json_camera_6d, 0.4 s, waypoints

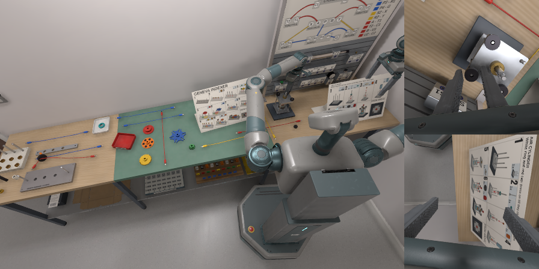R 966 -278 1135, 8 58 81, -2 -81 58, 128. L 600 -301 1418, 8 57 82, -64 66 -40, 34. Base. Camera 1192, -8 -57 -82
{"right": {"position": [0.966, -0.278, 1.135], "rotation": [-0.996, 0.063, 0.056, -0.019, -0.815, 0.579], "gripper": 0.128}, "left": {"position": [0.600, -0.301, 1.418], "rotation": [0.763, 0.491, -0.420, -0.641, 0.657, -0.397], "gripper": 0.034}, "base": [0.000, 0.000, 0.000]}

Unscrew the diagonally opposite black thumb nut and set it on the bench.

{"right": {"position": [0.966, -0.278, 1.135], "rotation": [-0.996, 0.063, 0.056, -0.019, -0.815, 0.579], "gripper": 0.128}, "left": {"position": [0.600, -0.301, 1.418], "rotation": [-0.150, 0.816, -0.558, -0.985, -0.077, 0.152], "gripper": 0.034}, "base": [0.000, 0.000, 0.000]}
